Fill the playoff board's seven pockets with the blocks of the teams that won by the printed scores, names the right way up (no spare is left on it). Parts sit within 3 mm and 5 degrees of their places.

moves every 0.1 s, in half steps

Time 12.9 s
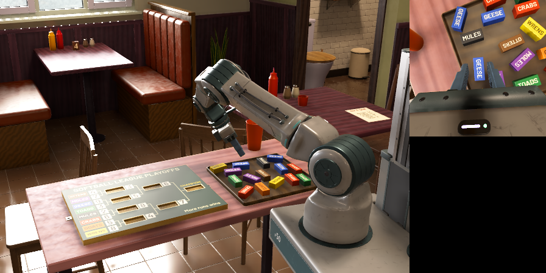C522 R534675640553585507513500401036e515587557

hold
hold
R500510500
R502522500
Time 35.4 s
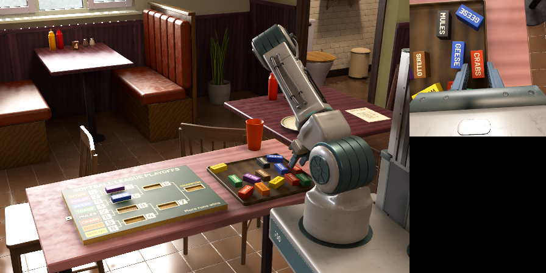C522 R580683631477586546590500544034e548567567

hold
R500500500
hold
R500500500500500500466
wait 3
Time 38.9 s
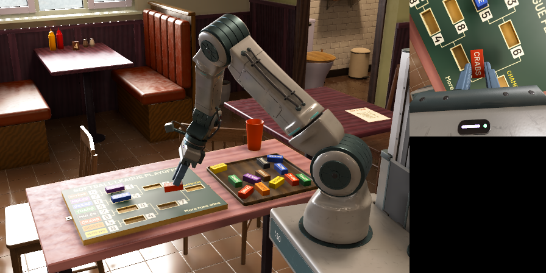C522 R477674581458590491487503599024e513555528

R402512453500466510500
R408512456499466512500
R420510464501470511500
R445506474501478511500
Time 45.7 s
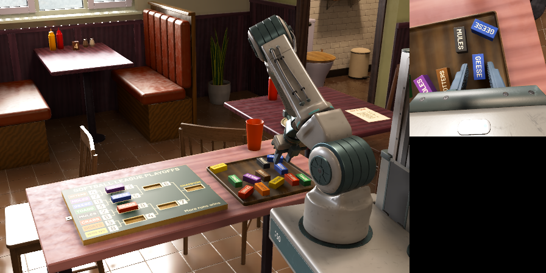C522 R568681633484586549595500531036e545561561

R499524506
R500512500
hold
hold
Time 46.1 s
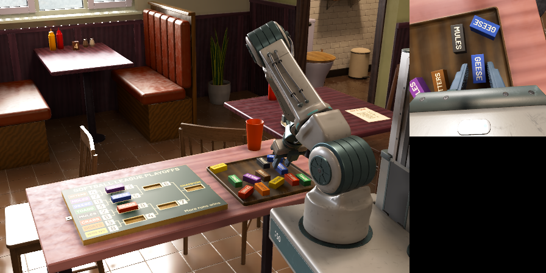C522 R568684633484586549595500531036e544564563

hold
R500498500500500500464
hold
hold
hold
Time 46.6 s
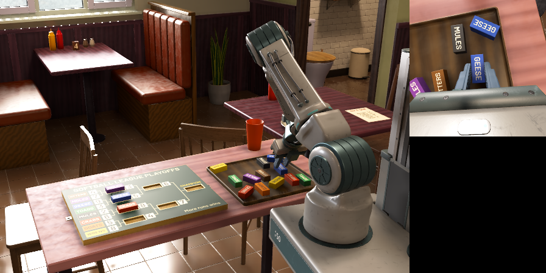C522 R568684633484586549595500531024e544564563

R500494500
R500484500
R499468496500498500500
R498454491
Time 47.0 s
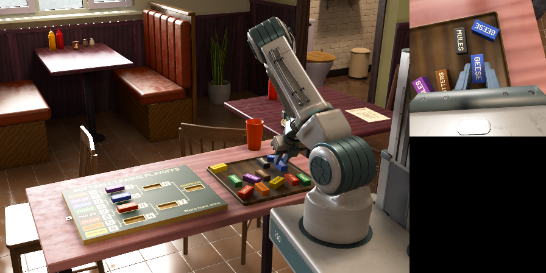C522 R567680633483586549595500532024e545561561

R494450474502492500500
R488454450506482500500
R480466425510474502500
R473478411510468502500
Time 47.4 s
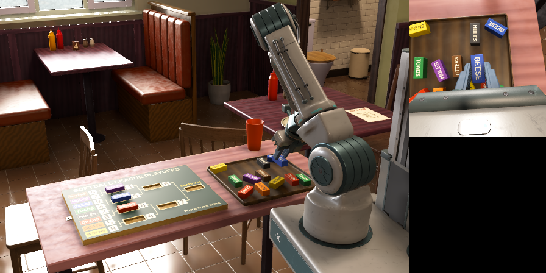C522 R564671621476583550590499545024e546551553

R465488409509462504500
R454492410507460504500
R442494418505460503500
R428496426505462505500
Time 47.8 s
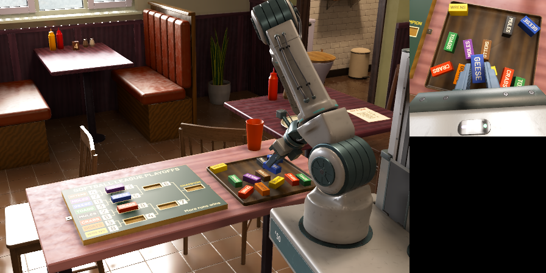C522 R556669605462580547576498565024e545546547

R416500440503462505500
R408502454501460504500
R401504467499460504500
R398504479500460502500
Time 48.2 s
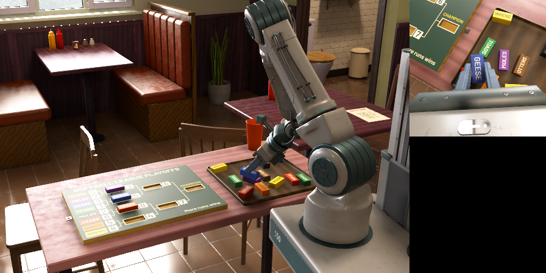C522 R534670594446578533552499586024e541545543

R398506487498460501500
R401506494498460501500
R401508500498462501500e463522499
R400508504498462500500
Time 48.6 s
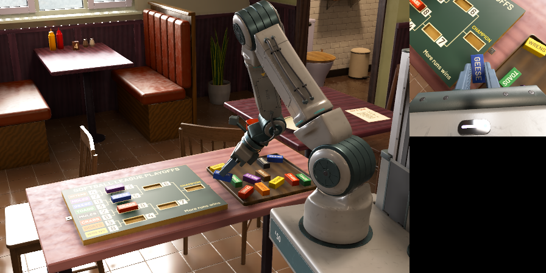C522 R513671593439578515525501597024e534548543

R403510509499462498500
R406508514499462498500
R405510516499462496500
R407510518500462494500
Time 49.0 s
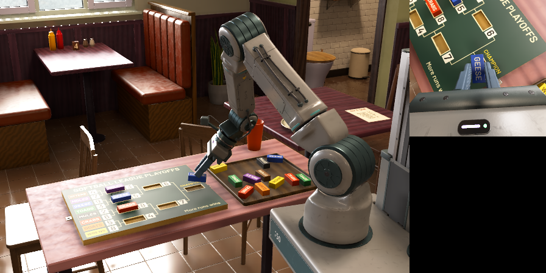C522 R493673596440580497497502600024e526555544

R408510520501462494500
R410510523504462493500
R414512524504464493500
R420512523504466491500
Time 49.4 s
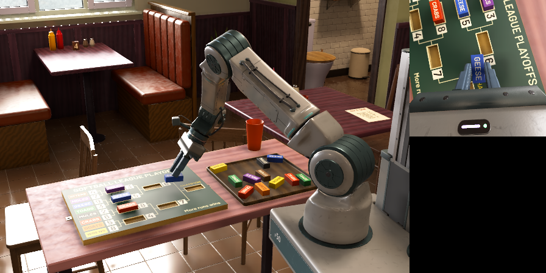C522 R474676601447583482470502595024e518566546

R437508519506470491500
R457504514505480495500
R477502509502490499500
R493502504502496499500
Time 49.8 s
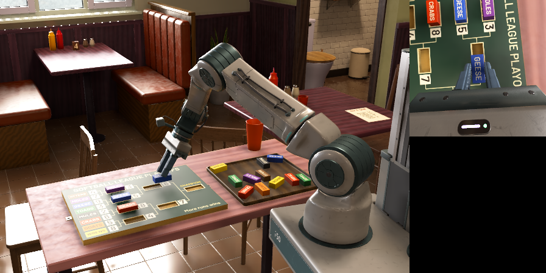C522 R466677604453586478458501591024e513575548

hold
hold
R500498500
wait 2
R500498502
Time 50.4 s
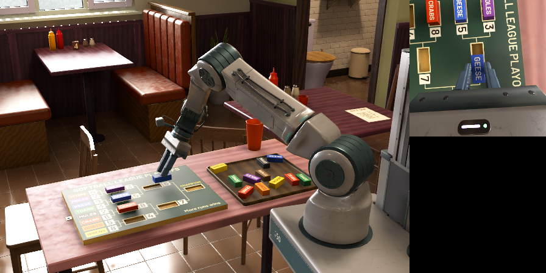C522 R466677604454586478458500591024e513574547

hold
hold
hold
R493502496
R484504492
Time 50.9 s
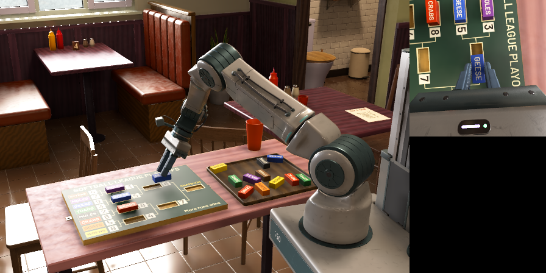C522 R466677604453586478458500591024e513575548

R471508484500498500500e484512492
R467512482e480516489
R473514485
R482512491
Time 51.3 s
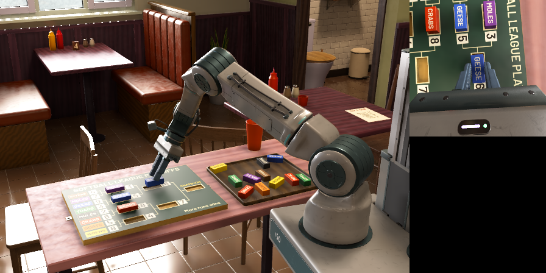C522 R460679600454586478457500590024e509577545

R491512496500500502500
R497516497
R500516500
R500516500
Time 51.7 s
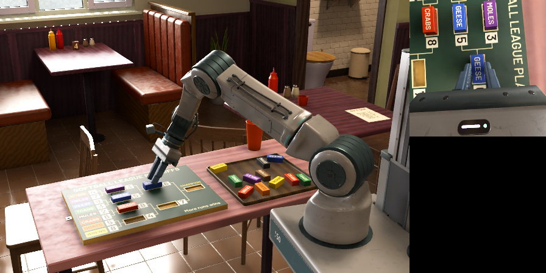C522 R459682600453585478457500590024e509579546

R500512500
hold
hold
R500504500500500500512
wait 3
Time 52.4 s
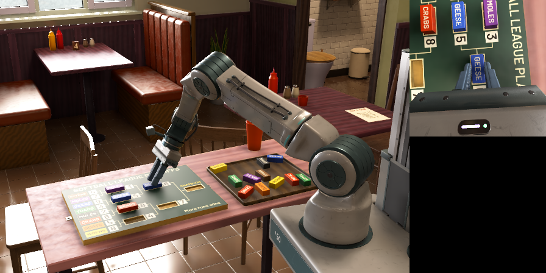C522 R459683600453585477457500590024e509580546

hold
hold
hold
hold
R500488500
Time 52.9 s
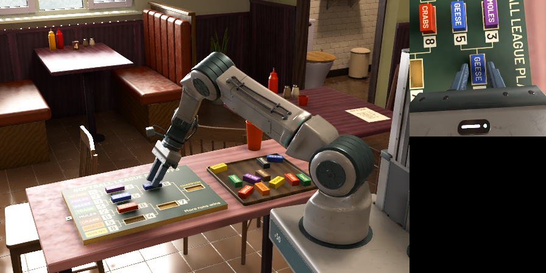C522 R459684600453585477457500590036e509580546

R504474501
R515458508500498500500
R532452520500498498500
R558456539500496498500
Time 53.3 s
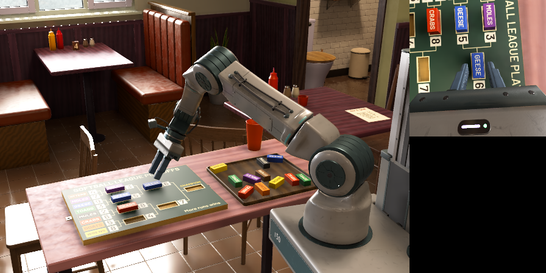C522 R462676602454586477456500590036e511575546

R580466551500494498500
R594480561500492498500
R598488562500492498500
R600498562500492498500e538518547
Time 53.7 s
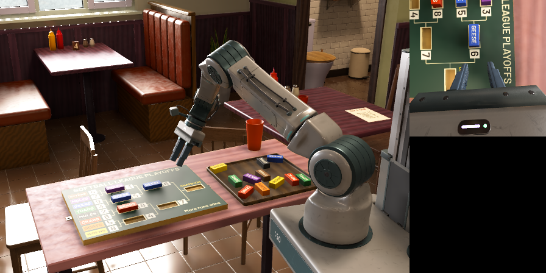C522 R480671614456586475452500587036e520574554

R599504564500492498500
R598510564502492499500
R596512561502492499500
R589512555500492498500
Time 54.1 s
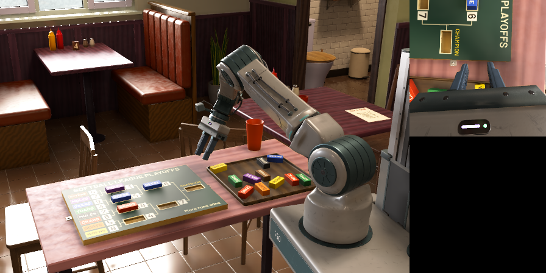C522 R501673627458587474446500584036e529580564

R578512550500494498500
R557512537500496498500
R534508521
R515504508500498500500
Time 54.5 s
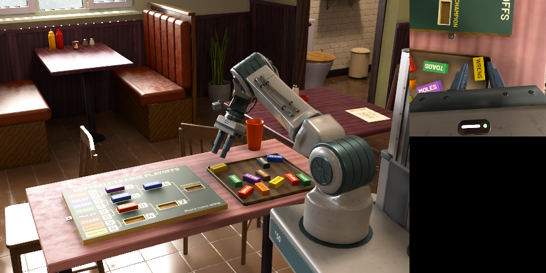C522 R513675635460587472444500583036e536586571

hold
R500500500
hold
hold
R499510498
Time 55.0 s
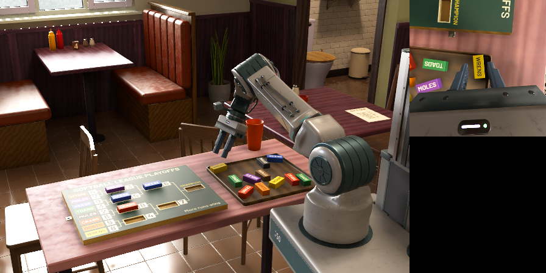C522 R514675635460587472443500582036e537586571

R495522497
R493538496
R495544497
R498538500
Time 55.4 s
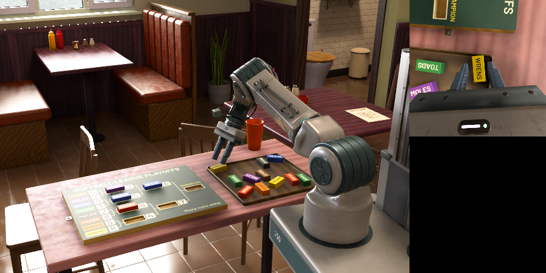C522 R513682635460587472443500582036e536590572

R498526500
R500512500
R500504500
hold
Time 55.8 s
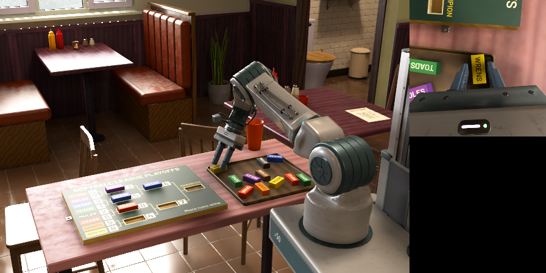C522 R513685634460587472443500582036e536592573

hold
R500500500500500500464
hold
hold
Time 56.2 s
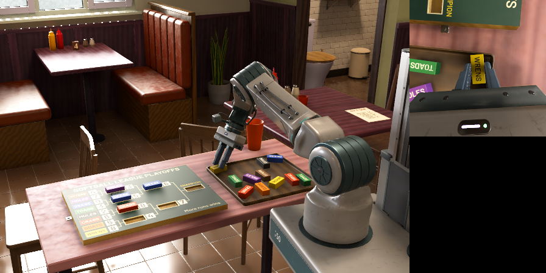C522 R513685635460587472443500582024e536592573

hold
R500498500
R500488500
R500476498
R497462495e491476487
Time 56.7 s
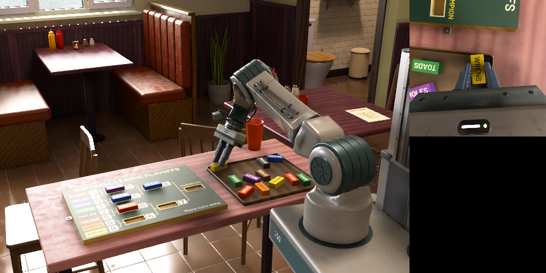C522 R513682634460587472443500582024e536591573

R492450490
R479450468
R466458446500502500500
R450470426500504500500
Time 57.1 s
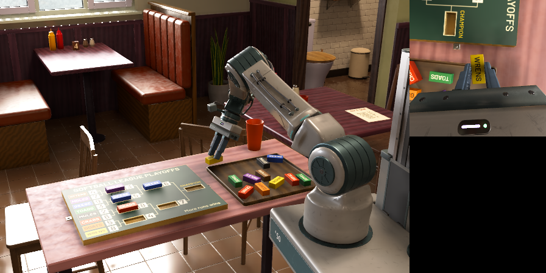C522 R508673627460587473444500583024e532581566

R442480418500506500500
R441488413
R440492411500504500500
R440496411500504500500
